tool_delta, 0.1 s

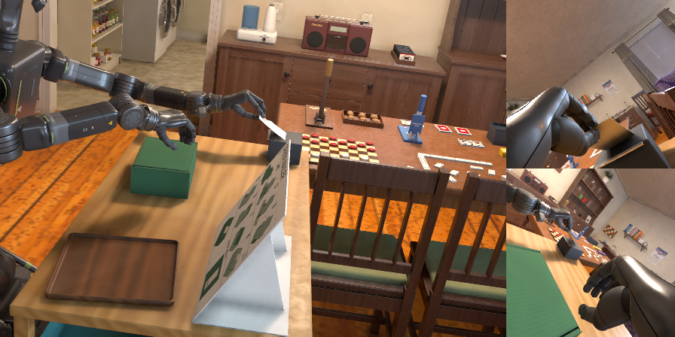R -130 620 1652, 35 87 35, 61 -50 61, 18, tips 15 30 125, 21 63 126, 4 63 125, -13 63 122, -27 66 110. L 104 643 2048, 86 50 -6, -50 87 3, 0, tips 15 -40 123, 20 -51 125, 4 -51 125, -12 -47 121, -27 -49 109. Base. Camera 779, 5 38 92, 99 -12 0

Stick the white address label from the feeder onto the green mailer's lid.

R500500500500500500501t500501499i500500500m500500500r500500500l500501500 L500476475500500500500t501489496i499509496m500503498r500501499l500500500 B500500500
